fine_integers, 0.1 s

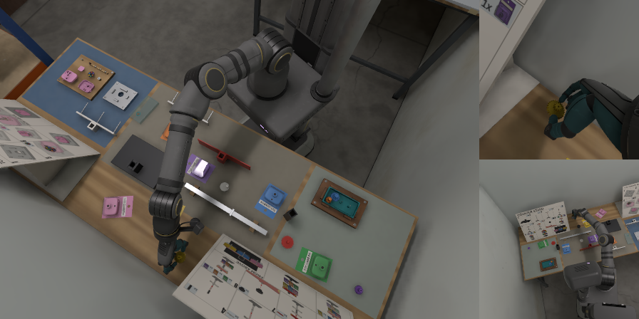R 649 267 851, -8 23 -97, 94 33 0, 18, tips 14 18 91, 14 59 92, 6 37 56. Base. Camera 493 375 1640, -20 -26 -95, -75 66 -2
64906,26746,85149,-16911,-23955,-2116,1786,1394,1769,9082,1435,5936,9217,571,3693,5575,0,0,0

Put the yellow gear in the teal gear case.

62962,26655,90875,-17160,-23748,-2165,309,1374,2026,8965,1502,5444,9066,569,3694,5564,13,-7,0
